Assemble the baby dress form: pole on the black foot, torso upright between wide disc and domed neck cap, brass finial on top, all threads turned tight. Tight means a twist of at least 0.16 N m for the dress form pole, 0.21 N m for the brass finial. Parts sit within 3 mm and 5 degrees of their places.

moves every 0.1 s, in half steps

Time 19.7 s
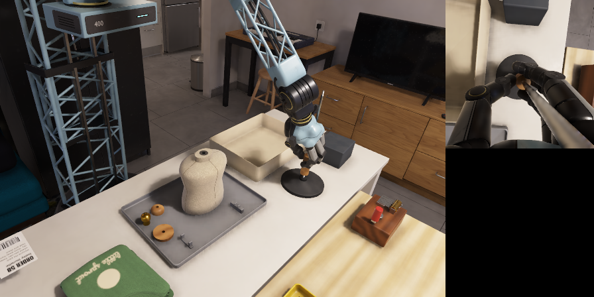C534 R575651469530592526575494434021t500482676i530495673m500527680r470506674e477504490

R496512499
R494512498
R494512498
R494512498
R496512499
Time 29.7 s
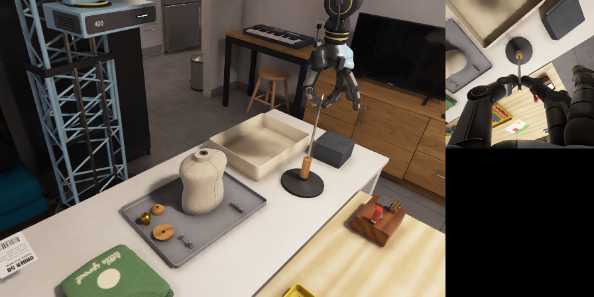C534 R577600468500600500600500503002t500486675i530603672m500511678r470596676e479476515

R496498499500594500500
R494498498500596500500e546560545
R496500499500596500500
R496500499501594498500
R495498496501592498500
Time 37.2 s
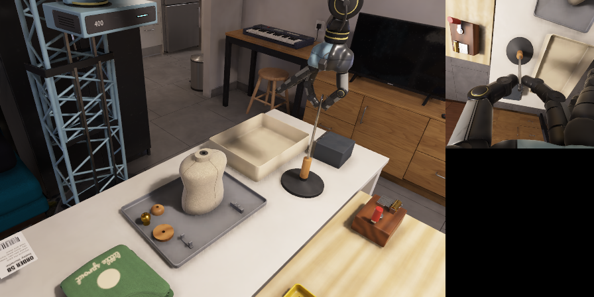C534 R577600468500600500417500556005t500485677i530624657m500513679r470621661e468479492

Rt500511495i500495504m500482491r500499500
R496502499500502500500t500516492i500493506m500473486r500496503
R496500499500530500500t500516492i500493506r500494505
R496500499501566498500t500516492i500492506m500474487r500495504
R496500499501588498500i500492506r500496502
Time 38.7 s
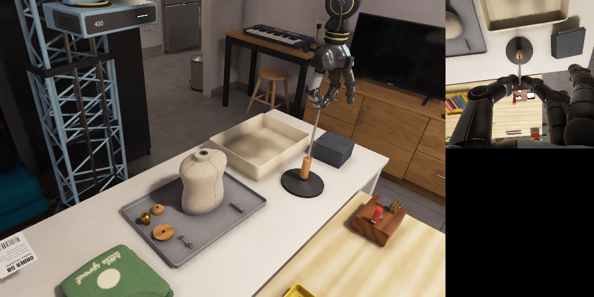C534 R577601468500600500587500549002t500486676i530598675m500511678r470596676e476476509

R497500498501596498500
R497500498501596498500
R496498499501596498500e551558546
R497500498502596501500
R497498498502594501500
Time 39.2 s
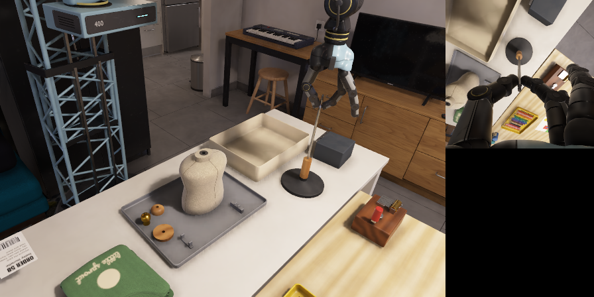C534 R577601468500600500594500465002t500486676i530596676m500511677r470595676e480476516

R495498496500594500500
R495500496501594498500
R496498499501594498500
R495498496500592500500
R497500498500592500500
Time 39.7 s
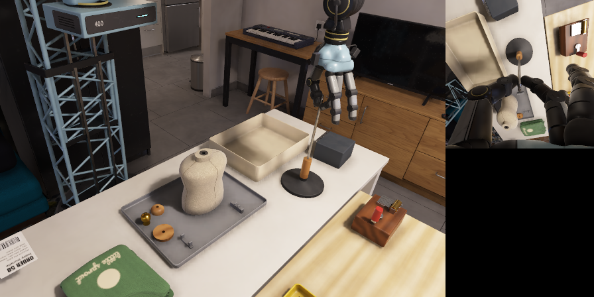C534 R577601468500600500536500407002t500486676i530596676m500511677r470595676e483478523

R497498498500592500500
R495498496503592500500e540568536
R495500496501592498500
R496498499501592498500
R497498498500592500500
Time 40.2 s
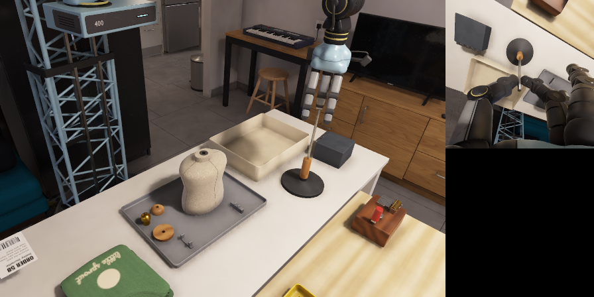C534 R577601468500600500454500411002t500486676i530596676m500511678r470595676e486481530

R497500498502590501500
R497498498500590500500
R497498498501592498500
R497498498501592498500
R495500496501592498500
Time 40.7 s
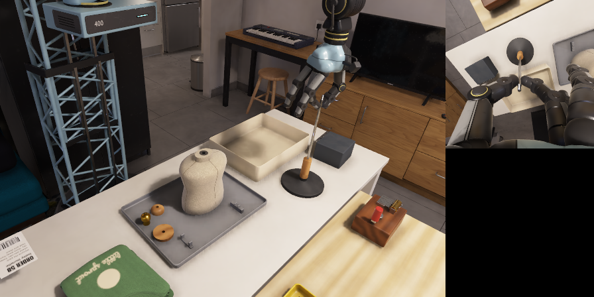C534 R577601468500600500406500465002t500486675i530596676m500511678r470595676e489484535

R495500496500592500500e532576531
R495500496500592500500e541596546
R497500498501594498500e545614557
R496498499501586498500e541616552
R497498498500552500500
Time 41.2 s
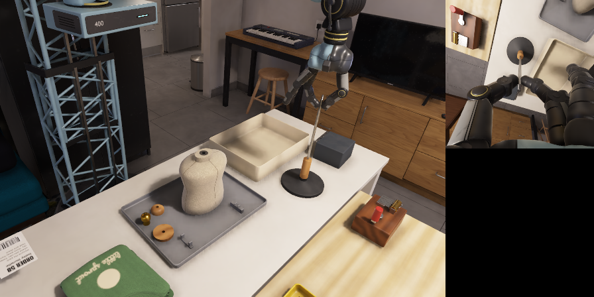C534 R577601468500600500414500550002t500486675i530596676m500511678r470595676e495496548

R497498498500518500500
R495498496
hold
Rt500512495i500499500m500482492
Rt500503499i500499500m500495498
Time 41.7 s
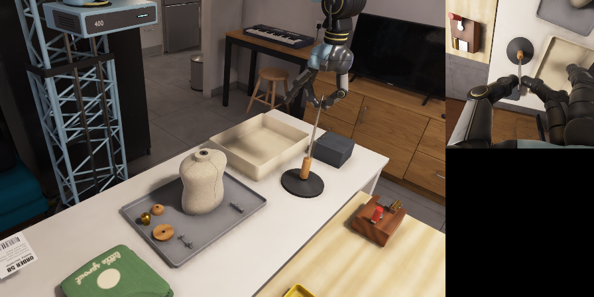C534 R577601468500600500415500553002t500486675i530595676m500511678r470595676e495498549

R495496496500492500500t500499500i500501500m500501500
R495496496500458500500i500501500e499510467
R495498496500424500500t500499500e488484445
R495494494500408497500m500501500e485476432
R495494494498408499500t500497499m500503499e491498447
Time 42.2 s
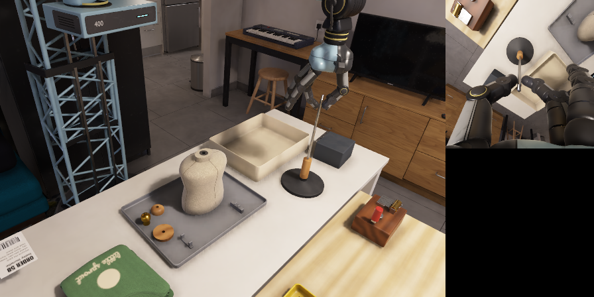C534 R577601468500600500400500502007t500483676i530597676m500513678r470595676e491488541

R497496498498408499500t500496499
R499500502500408500500
R496500499500408500500t500498500i500508496m500502500r500508496
R495500496500410500500i500516491m500502501r500519490
R495500496500410500500i500516490r500520488
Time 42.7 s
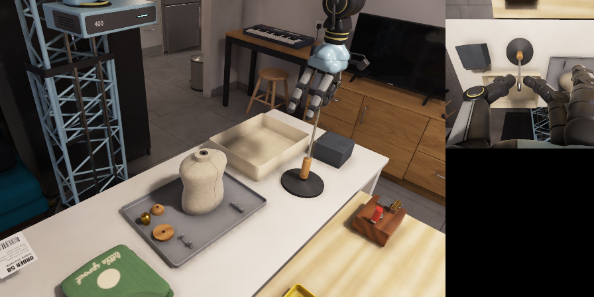C534 R577600468500600500426500433013t500480675i530604673m500517677r470603672e487482533

R497498498500408500500i500513491r500516489
R496500499500408500500i500511491
R494500498500408500500i500511491r500507494
R495500496501408498500i500508493
R495498496500410497500i500505496e517544490
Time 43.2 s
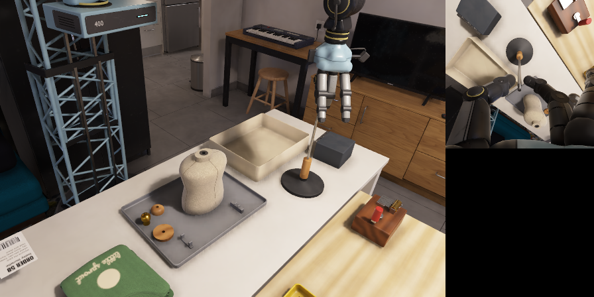C534 R577600468500600500508500400014t500480675i530623658m500518678r470614666e484479526

R497498498498410499500r500506495
R497500500500408500500
R497500498500408500500
R494500495500408500500r500505496
R494498498500406500500r500505496
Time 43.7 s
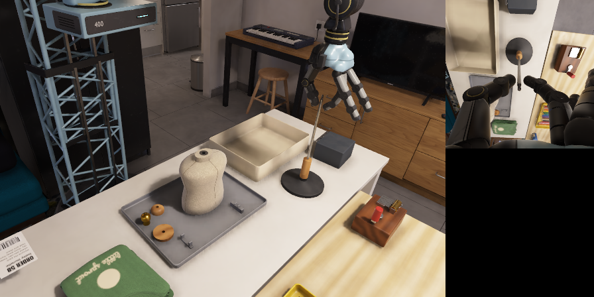C534 R577600468500600500579500439014t500480675i530624657m500518678r470618663e481477520

R496498499500406500500r500505496
R497502498500406500500r500505496
R495502496500406500500r500504496
R496500499500404500500
R496498499498404499500r500504496
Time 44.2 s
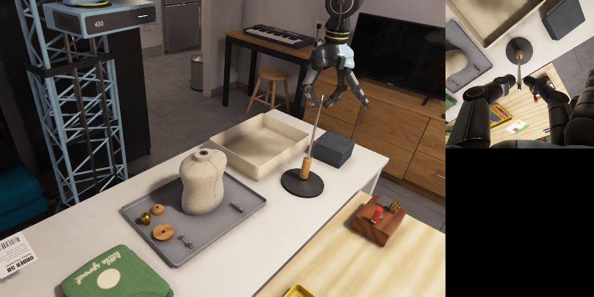C534 R577600468500600500598500521014t500480675i530624657m500518678r470621661e478476513

R497500498498404499500
R495500496500406500500
R495502496500406500500
R496502499500406500500e528556495
R496500499500404500500r500505496
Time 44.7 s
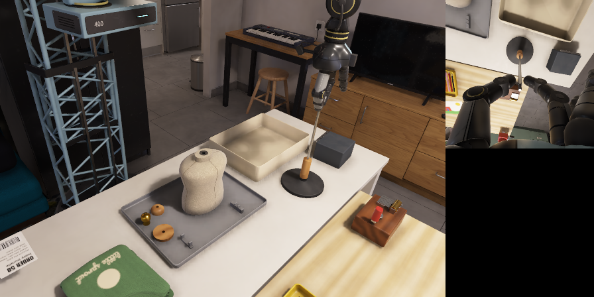C534 R577600468500600500548500588014t500480675i530624657m500518678r470622660e474476506

R496500499500404500500
R495500496500406500500r500503497
R494500498500406500500
R496500499501404498500
R496500499501404498500
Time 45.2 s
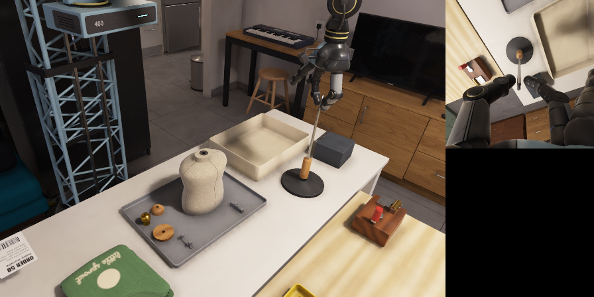C534 R577600469500600500463500593014t500480675i530624657m500518678r470625656e471477498

R495500496500406500500
R495500496498408499500
R496502499500426500500
R497502498500460500500
hold
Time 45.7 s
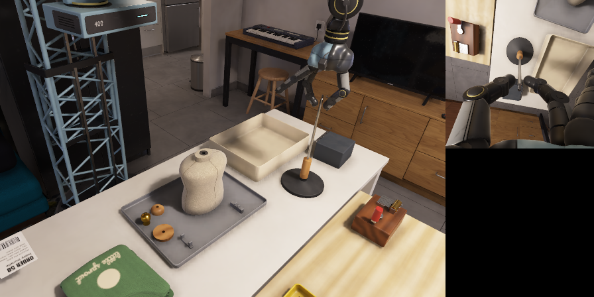C534 R577600468500600500417500556014t500480675i530624657m500518678r470625656e468479492

hold
hold
hold
R496502499m500499500
R496504499t500504501m500495500
hold
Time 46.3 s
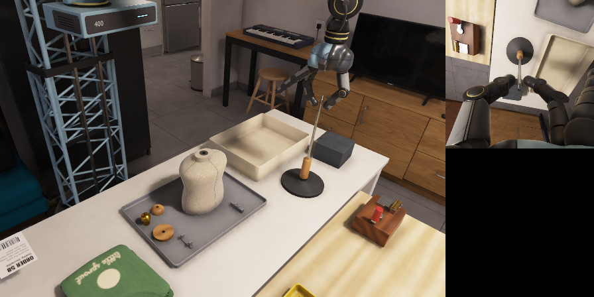C534 R577600468500600500417500556013t500480676i530624657m500516678r470625656e468479493

Rt500504500m500495500
Rt500505500m500495500
Rt500506500m500499500
Rt500503499m500495498r500499501
R496500499501506498500t500508496i500495504m500485493r500494505
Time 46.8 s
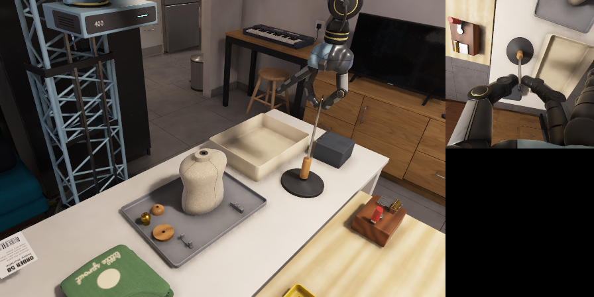C534 R577600468500600500417500556005t500485677i530624657m500513679r470625656e468479493

R496500499501538498500t500514493i500493506m500476488r500493506
R497500498501572498500t500516492i500493506m500474487r500493506
R497500498500590500500t500517492i500492506m500474487r500492506
R496498499502594501500i500492506r500492506e558544556
R496498499502594501500i500492506r500492506
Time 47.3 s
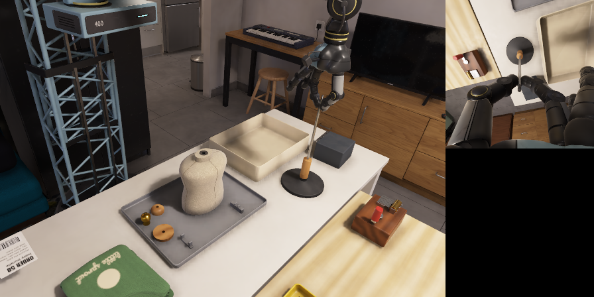C534 R577601468500600500464500593002t500486675i530614666m500511678r470614665e471477497

R497498498500596500500i500492505r500492505
R497498498500596500500i500492505r500492505
R496498499501596498500i500493504r500492505
R496498499501594498500i500493504r500492505
R497498498500594500500
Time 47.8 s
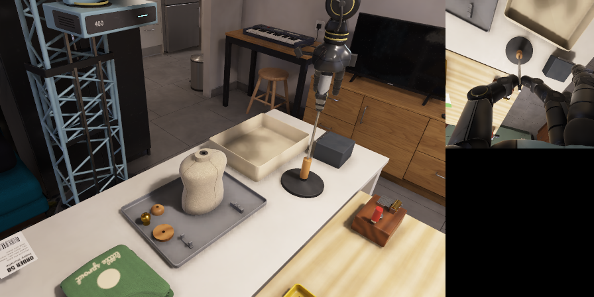C534 R577601468500600500547499588002t500486675i530603673m500511678r470603673e474476505

R497498498500596500500i500495502
R496498499500596500500
R494498498501596498500i500497501
R497498498503594500500i500496501
R495498496502594501500
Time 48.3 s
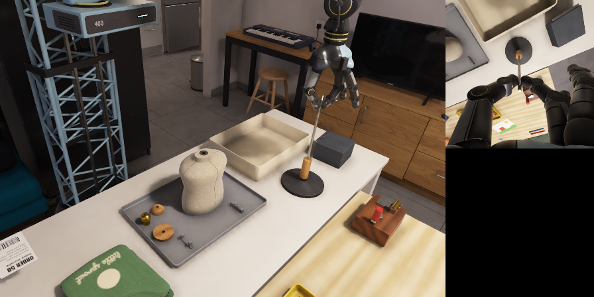C534 R577601468501600500598499521002t500486675i530596675m500511678r470599675e477476512

R496500499502596501500
R496498499500596500500
R494498498501596498500e549560548
R495498496501596498500
R496498499500594500500
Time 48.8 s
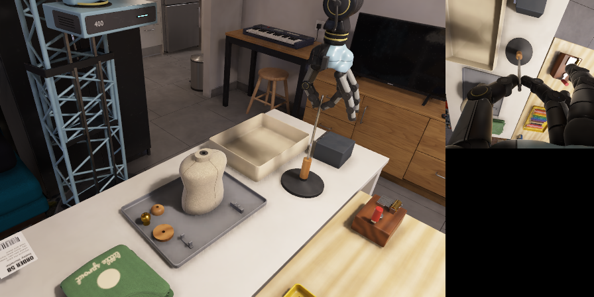C534 R577601468500600500579500439002t500486675i530594676m500511678r470599675e481477520

R495498496502592501500
R495498496503592500500
R495498496501592498500
R494498498500592500500
R496498499500592500500
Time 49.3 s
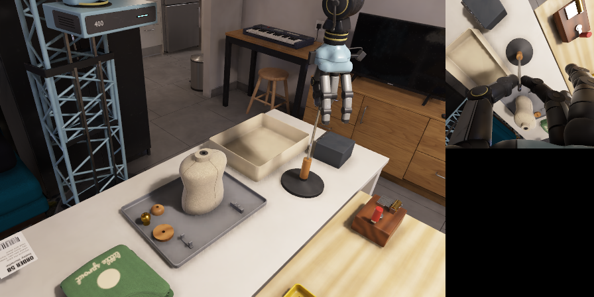C534 R577601468500600500508500400002t500486675i530594676m500511678r470599675e484479526

R497498498500592500500
R497498498503590500500
R495498496503590500500
R495498496501592498500
R496498499500592500500
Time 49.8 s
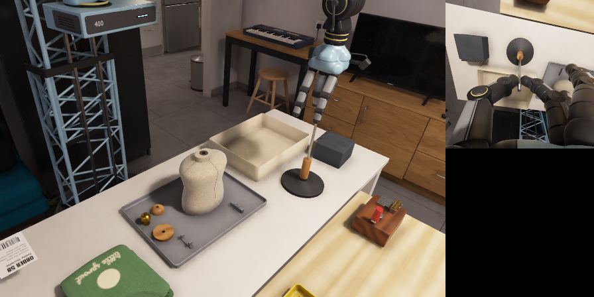C534 R577601468500600500432500427002t500486676i530594676m500511678r470599675e487482532

R496498499500592500500e533568529
R497498498501592498500
R495498496501592498500
R495500496503592500500e533580533
R495500496502592501500e543604550
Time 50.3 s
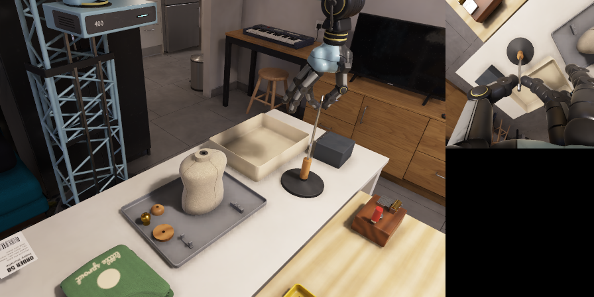C534 R577601468500600501400500502002t500486676i530594676m500511678r470599675e490487538

R496500499500594500500e546616560
R496498499500580500500e538612547
R497498498500546500500
hold
R495498496
